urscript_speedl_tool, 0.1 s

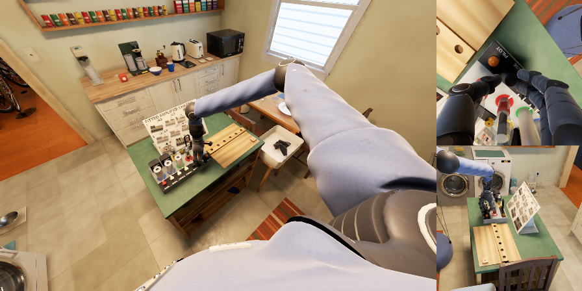R -111 784 573, 0 100 -1, -15 -1 -99, 29, tips 0 -27 177, 15 25 178, -15 25 178. Base. Head -17 49. Camera 1726, 1 76 65, 100 -1 0

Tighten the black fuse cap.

speedl(in_tool([0.000, 0.000, 0.000, 0.00, 0.00, 0.00]), a=5)
rq_move(213)
set_thumb([0.000, 0.026, 0.000])
set_index([0.000, -0.026, 0.000])
set_middle([0.000, -0.026, 0.001])
set_base([0.000, 0.000, 0.00])
set_head([0.00, 0.00])
